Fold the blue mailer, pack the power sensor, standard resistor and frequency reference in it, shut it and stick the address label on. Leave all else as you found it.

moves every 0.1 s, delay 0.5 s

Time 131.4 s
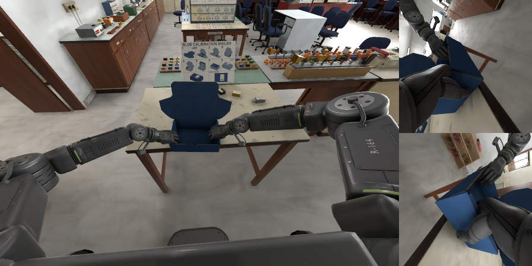C550 R523640356504592539400506498025t513520604i518558605m504558605r490558602l477560591e589554303 L462642349503592539400506495006t511459604i518440604m503441605r489439602l477430592e394579278 E496550

Rt503522493i500486495m500487493r501487494
Rt504528488i499486494m501487492r502488493
Ri499486494m501488492r502488493
Ri499487493m501488492r501488493
Rm500488492
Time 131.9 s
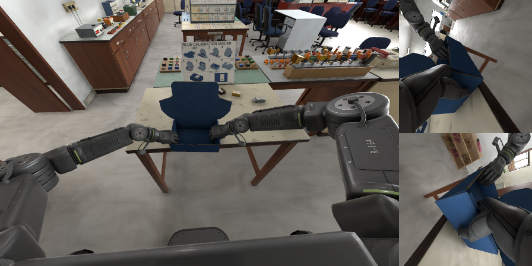C550 R523640356504592539400506498016t513526604i518554605m504553604r489553602l477560591e589554303 L462642349503592539400506495006t511459603i518440604m503440605r489439602l477430592e394579278 E496550

hold
Rt503528487i496488494m501490493
hold
hold
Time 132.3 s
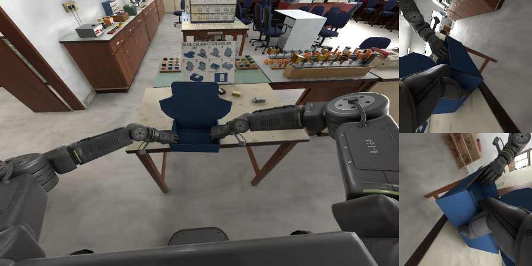C550 R523641356504592539400506497004t515531604i518547603m504547601r491545598l477560591e589554303 L461642349504592539400506496007t511459604i518440604m503441605r489439602l477430592e393579278 E496550

R500503500t498506498i500507503m498506504r502506505l503494500
R500505500t499510497i501506503l503490500
R500508500t499513496i501503502m497505504r502505504
R499509500t501511497r502499500 Lm501505498
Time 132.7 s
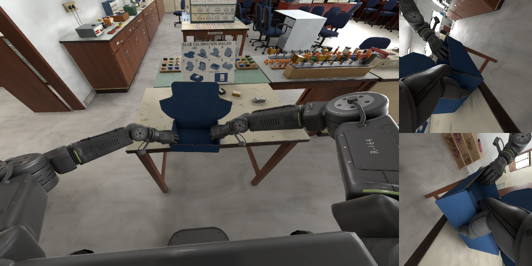C550 R523640356505592539400506497004t515529605i519546602m505545600r487543597l474560591e589554303 L462642349504592539400506496006t511459603i518440604m503440605r489439602l477430592e394579278 E496550

R498509499i500498499r501496498
R497509499t503509497
R497510499 Lm500504499
R497511499t504510497
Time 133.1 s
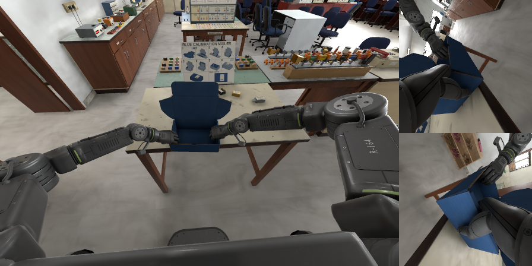C550 R523641356505592539400506497008t513530604i517551604m504550603r489548602l476553592e589554303 L461642349503592539400506495007t511459604i518440604m503441605r489439602l477430592e393579278 E496550

R498511499t501512496r500502501
hold
hold
Rt502513496
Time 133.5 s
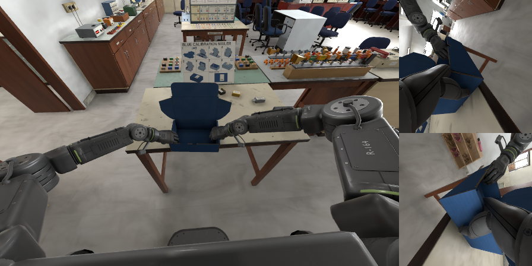C550 R523643356504592539400506498007t512530605i518549604m503551604r490547601l477550591e588556303 L461642349503592539400506495007t511460604i518440604m504441605r489439602l477430592e393579278 E496550

hold
hold
R499505499t503516495i500499500m500499500 L500501500t502489496i500502500m500505498l500501500
R499501499t503517494r500499500 L500498499i500503500
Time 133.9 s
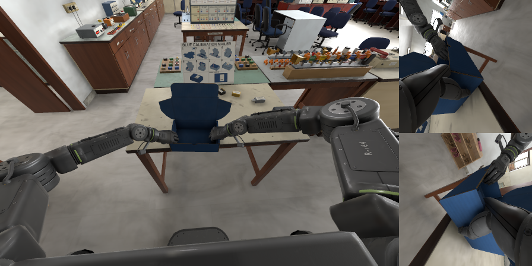C550 R522644356504592539400505498008t511529605i517549603m503551604r490548601l477550591e588557304 L461642349503592539400506495007t511460604i518440604m503441605r489439602l477430592e394579279 E496550

R499497500i500498500 L500495499500500500500t503488496r500502500
R499494499 L500492499m500506498l500501500
R499494499501500501500i500497499 Lt502487495
R499495498t502514495 L501495498
Rr500498499 Lr500502499l500501500
R499498497500500500500
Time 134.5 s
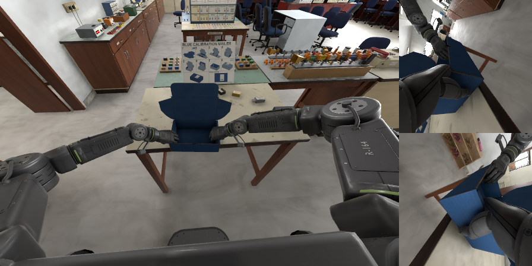C550 R523643356505592538400506498007t512530604i517549604m503550604r490548602l477550591e588557303 L461641349503592538400505495006t511459604i518441605m503441605r489439602l477431592e394579278 E496550

hold
R498499498 Ll500501500
Lr500501500
Rt501514495 Lm500505499 B502498502
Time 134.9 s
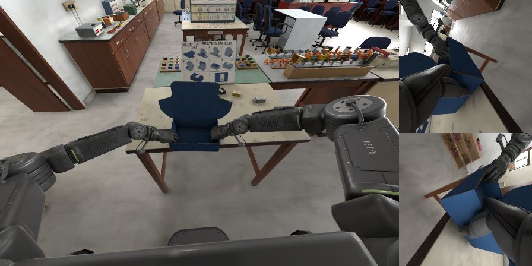C550 R523642355504592539400505498006t512531604i517549604m503550604r490548602l477550591e589555302 L461640348503592538400506495006t511460604i518441605m503441605r489439602l477432592e393578277 E496550

Ll500501500 B507493507
B514485515
Lr500502500 B522477523
Ri500496499 Ll500501500 B529470530
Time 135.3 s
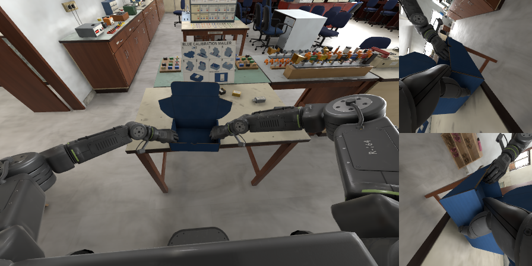C550 R523642355505592538400506498006t512531604i517550604m503550604r489548602l477550591e589555302 L461640348503592539400505495006t511460604i518441605m503441605r489440602l477433592e393578277 E496550

B535464536
Lt502486494 B540459541
Ri500496498 Ll500501500 B544455545
B547453548
